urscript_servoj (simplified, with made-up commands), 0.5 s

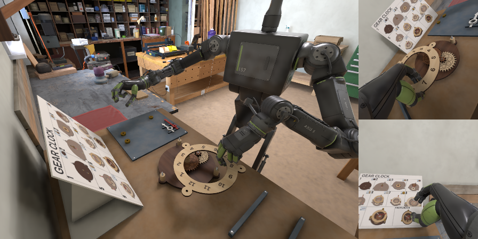R joints 3 60 -9 110 -1 -23 96, 562 -363 1029, 73 37 -57, 68 -45 58, 32, tips 15 23 124, 24 70 126, 7 70 125, -10 40 66, -22 39 59. L joints 36 34 -38 116 43 -83 17, 465 116 937, -1 1 -100, -83 56 1, 25, tips 15 -28 124, 24 -67 125, 6 -68 125, -10 -43 56, -22 -42 51. Torso joints 459. Base. Camera 886 252 1362, -63 -55 -54, -67 75 2
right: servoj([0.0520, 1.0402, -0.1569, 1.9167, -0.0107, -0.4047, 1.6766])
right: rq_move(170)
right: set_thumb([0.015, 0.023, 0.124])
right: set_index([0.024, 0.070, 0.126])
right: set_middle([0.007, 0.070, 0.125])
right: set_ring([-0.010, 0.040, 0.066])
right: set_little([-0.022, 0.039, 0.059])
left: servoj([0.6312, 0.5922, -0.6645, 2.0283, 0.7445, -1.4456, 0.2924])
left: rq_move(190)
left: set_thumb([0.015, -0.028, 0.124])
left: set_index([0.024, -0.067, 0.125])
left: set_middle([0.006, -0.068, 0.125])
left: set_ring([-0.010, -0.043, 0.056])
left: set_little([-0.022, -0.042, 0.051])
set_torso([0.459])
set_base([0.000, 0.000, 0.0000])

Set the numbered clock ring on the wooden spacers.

right: servoj([0.0509, 1.0404, -0.1561, 1.9200, -0.0114, -0.4069, 1.6765])
right: set_middle([0.007, 0.071, 0.126])
right: set_little([-0.021, 0.039, 0.059])
left: servoj([0.7150, 0.4518, -0.7711, 1.8932, 0.8235, -1.3879, 0.0922])
left: rq_move(229)
left: set_thumb([0.019, -0.060, 0.110])
left: set_index([0.022, -0.048, 0.119])
left: set_middle([0.005, -0.052, 0.118])
left: set_ring([-0.010, -0.042, 0.056])
left: set_little([-0.022, -0.041, 0.052])
